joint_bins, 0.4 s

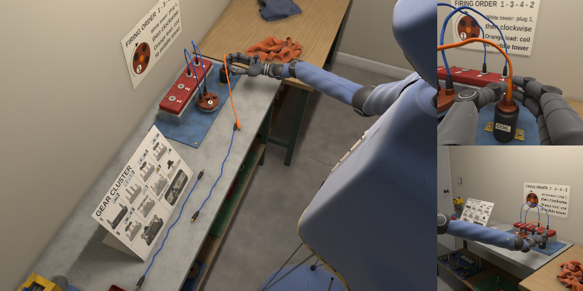R joints 26 29 -12 50 -33 33 104, 1008 -429 909, 85 53 1, 53 -85 5, 7, tips 0 -16 176, 15 12 178, -15 14 178. Torso joints 923. Base. Camera 2 592 2148, 43 -41 -80, -69 -72 -1

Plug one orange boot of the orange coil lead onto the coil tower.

125 129 131 135 128 124 130 0 128 130 127 128 126 127 128 126 127 128 128 128 128
